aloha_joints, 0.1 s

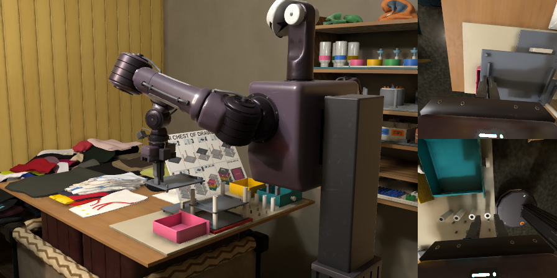R joints 116 70 -131 128 -72 -4 54, 353 -292 87, 0 0 -100, -100 0 0, 29. L joints 116 29 -118 97 -72 20 -24, 502 134 177, 0 1 -100, -1 -100 -1, 3. Torso joints 785. Base. Camera -620 990 554, 71 -69 -17, -70 -72 0
[2.016, 0.498, -2.060, 1.701, -1.258, 0.341, -0.417, 0.03, 2.017, 1.230, -2.285, 2.226, -1.250, -0.061, 0.935, 0.26, 0.785, 0.000, 0.000, 0.000]

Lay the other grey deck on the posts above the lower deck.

[2.003, 0.450, -2.000, 1.794, -1.258, 0.322, -0.269, 0.00, 2.019, 1.231, -2.284, 2.227, -1.251, -0.060, 0.935, 0.26, 0.784, 0.000, 0.000, 0.000]
